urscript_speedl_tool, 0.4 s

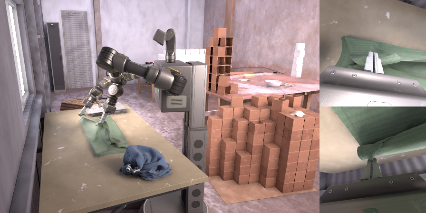R -619 584 1875, -60 77 -22, 35 0 -94, 3. L -359 508 1460, -43 88 -18, -39 0 92, 3. Base. Camera 1467, 0 27 96, 100 0 0

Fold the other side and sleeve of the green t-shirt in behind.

speedl(in_tool([-0.066, 0.001, 0.018, 0.02, 0.05, 0.05]), a=5) # right
rq_move(255) # right
speedl(in_tool([0.179, -0.001, 0.017, -0.01, 0.06, 0.00]), a=5) # left
rq_move(255) # left
set_base([0.000, 0.000, 0.000])
